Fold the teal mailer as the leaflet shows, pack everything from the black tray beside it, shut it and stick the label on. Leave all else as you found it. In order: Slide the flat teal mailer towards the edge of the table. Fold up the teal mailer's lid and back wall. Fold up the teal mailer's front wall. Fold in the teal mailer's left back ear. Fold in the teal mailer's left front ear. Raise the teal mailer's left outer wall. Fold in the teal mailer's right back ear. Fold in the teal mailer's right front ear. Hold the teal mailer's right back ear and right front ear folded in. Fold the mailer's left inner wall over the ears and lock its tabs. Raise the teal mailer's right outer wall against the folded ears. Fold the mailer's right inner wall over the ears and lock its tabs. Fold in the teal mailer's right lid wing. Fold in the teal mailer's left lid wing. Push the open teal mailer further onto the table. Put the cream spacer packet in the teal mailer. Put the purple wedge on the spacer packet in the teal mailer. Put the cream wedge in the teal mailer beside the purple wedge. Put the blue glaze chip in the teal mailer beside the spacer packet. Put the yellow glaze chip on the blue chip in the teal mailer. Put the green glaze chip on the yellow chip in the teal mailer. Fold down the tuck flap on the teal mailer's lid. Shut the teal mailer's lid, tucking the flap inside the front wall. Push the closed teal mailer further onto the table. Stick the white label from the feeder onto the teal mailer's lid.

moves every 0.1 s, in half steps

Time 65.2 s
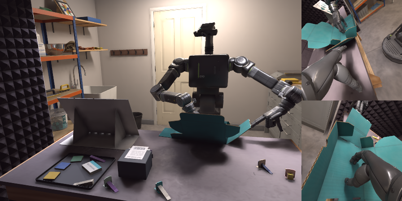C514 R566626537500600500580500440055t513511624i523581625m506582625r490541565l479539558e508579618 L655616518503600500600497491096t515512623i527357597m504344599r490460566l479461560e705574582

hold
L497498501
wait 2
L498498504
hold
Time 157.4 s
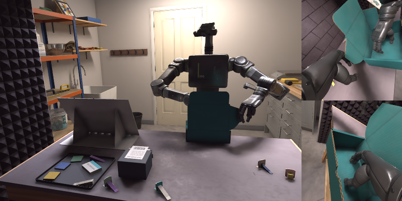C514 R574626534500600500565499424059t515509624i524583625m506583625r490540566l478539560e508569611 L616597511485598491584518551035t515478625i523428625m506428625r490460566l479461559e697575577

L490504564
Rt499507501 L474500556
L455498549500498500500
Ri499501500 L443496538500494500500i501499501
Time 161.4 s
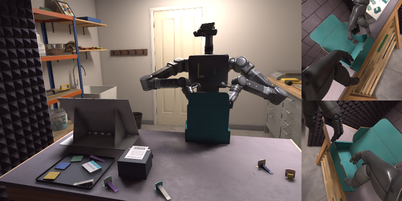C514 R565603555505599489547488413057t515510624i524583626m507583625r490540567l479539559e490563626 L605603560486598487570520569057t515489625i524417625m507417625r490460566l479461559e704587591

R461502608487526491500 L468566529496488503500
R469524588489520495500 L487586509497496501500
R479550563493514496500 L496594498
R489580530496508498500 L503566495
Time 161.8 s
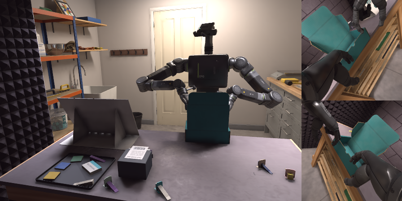C514 R559609570507598481535479409057t515510624i524583626m507583625r490540567l479539559e482568645 L602619562486598485567521571057t515489625i524417625m507417625r490460566l479461559e701595599

R494594504e510540525 L501528494
R495570475e513524497 L495502475
R492530458500500500500 L491498455
R490504448500502500500 L489498441500502500500
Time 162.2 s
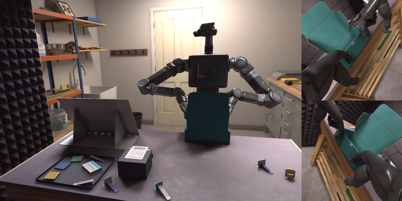C514 R558620565507598481534479408057t515510624i524583626m507583625r490540567l479539559e484573646 L601621556486598485568521571057t515489625i524417625m507417625r490460566l479461559e700596599

R491498446500504500500 L489498441500504500500e490484466
R491498446500506500500 L491498442500504500500
R492498449 L491498442500504500500
R492498449500504500500 L490498444500506500500
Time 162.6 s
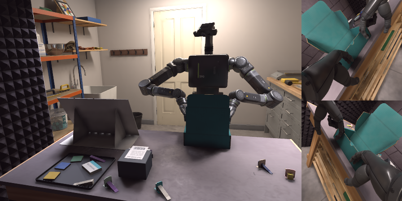C514 R556620555507598481531480407057t515510624i524583626m507583625r490540567l479539559e486573640 L599621544485598486570521569057t515489625i524417625m507417625r490460566l479461559e698593592

R493496452500504500500 L491498446
R496498469500504500500 L496498464
L498496486499500502500
hold
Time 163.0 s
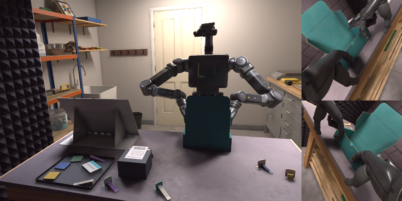C514 R555620549506598481530480407057t515510624i524583626m507583625r490540567l479539559e488573636 L598621538485598486571521567057t515489625i524417625m507417625r490460566l479461559e695591589

hold
hold
R500498500
hold
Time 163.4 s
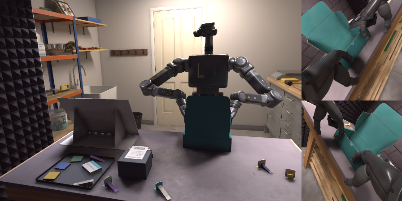C514 R555620549506598481530480407057t515510624i524583626m507583625r490540567l479539559e488573636 L598621538485598486571521567057t515489625i524417625m507417625r490460566l479461559e696591589

L502498505
L504498506
hold
hold
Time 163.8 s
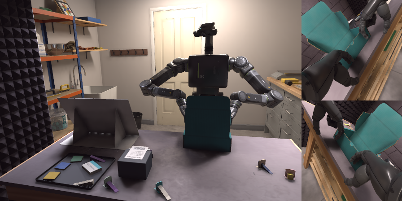C514 R555620549506598481530480407057t515510624i524583626m507583625r490540567l479539559e488573636 L598621538484598486571521567057t515489625i524417625m507417625r490460566l479461559e696591589

hold
R503466513 L503466513
R505434521e484468501 L505432521
R505404521e480454495 L505404521
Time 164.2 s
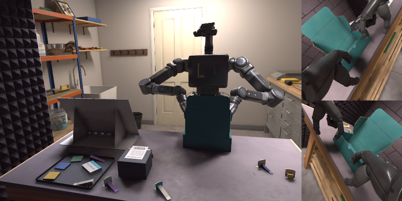C514 R556612551506598480529479407057t515510624i524583626m507583625r490540567l479539559e487571637 L599613540484598485571521568057t515489625i524417625m507417625r490460566l479461559e697590588

R504404515e485454490 L504404513
R502432505e491470491 L502432505
R501470503e496486496
R500494500500500500500
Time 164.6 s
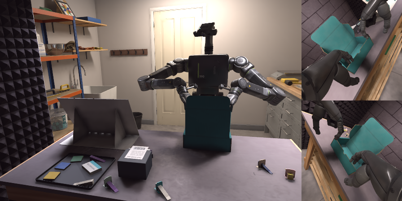C514 R556602552506598481530480407057t515510624i524583626m507583625r490540567l479539559e485564635 L599602541485598486571521568057t515489625i524417625m507417625r490460566l479461559e696585584

R501498503 L499498502
hold
hold
hold
R498500504 L501498503
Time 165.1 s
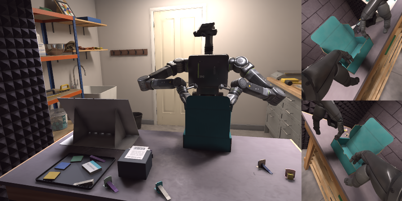C514 R556602552506598480529479407057t515510624i524583626m507583625r490540567l479539559e485564635 L599602541484598486571521568057t515489625i524417625m507417625r490460566l479461559e696586584

hold
hold
L501496503
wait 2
R471472517496506500500 L514454498499500502500t500506500i500494500m500494500
